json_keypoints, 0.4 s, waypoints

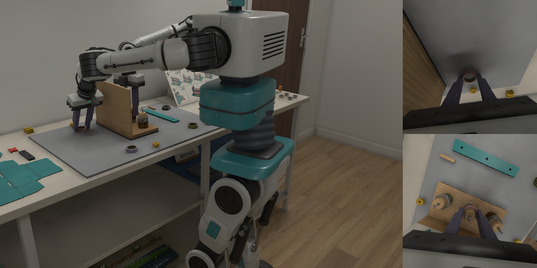R 547 -16 874, 0 0 -100, -100 -4 0, 41. L 679 140 828, 41 -9 -91, 22 98 1, 42. Base. Camera -456 1039 1359, 49 -79 -38, -85 -53 2
{"right": {"points": [546.7, -16.4, 994.1, 577.2, -14.8, 874.2, 516.6, -17.4, 874.1]}, "left": {"points": [629.7, 150.0, 936.5, 686.1, 169.7, 828.0, 672.4, 109.4, 827.6]}, "base": [0.0, 0.0, 0.000]}

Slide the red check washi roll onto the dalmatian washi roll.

{"right": {"points": [547.8, -18.2, 996.6, 585.2, -15.9, 876.5, 509.7, -19.4, 876.7]}, "left": {"points": [629.6, 151.0, 939.4, 685.6, 167.4, 830.7, 672.9, 111.6, 830.8]}, "base": [-0.2, 0.0, 0.000]}
